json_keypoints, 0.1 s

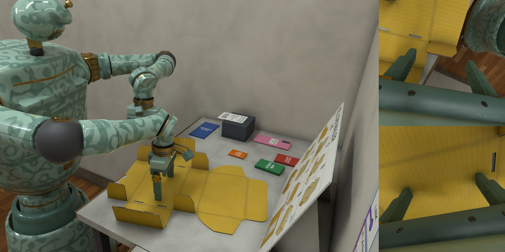R 534 -16 795, 0 0 -100, 6 -100 0, 110. L 409 114 872, 0 -7 -100, -100 -5 0, 85. Base. Camera 814 -658 1335, -27 86 -43, 95 30 1
{"right": {"points": [534.9, -15.6, 914.9, 530.3, 49.1, 794.9, 538.3, -80.4, 794.9]}, "left": {"points": [408.9, 122.8, 991.8, 356.9, 111.3, 872.1, 461.8, 116.9, 872.2]}, "base": [0.0, 0.0, 0.000]}

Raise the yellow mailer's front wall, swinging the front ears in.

{"right": {"points": [535.5, -15.7, 910.8, 530.5, 49.0, 790.8, 538.6, -80.7, 790.9]}, "left": {"points": [409.5, 122.9, 990.3, 357.5, 111.3, 870.7, 462.4, 117.0, 870.6]}, "base": [-0.1, 0.1, 0.000]}
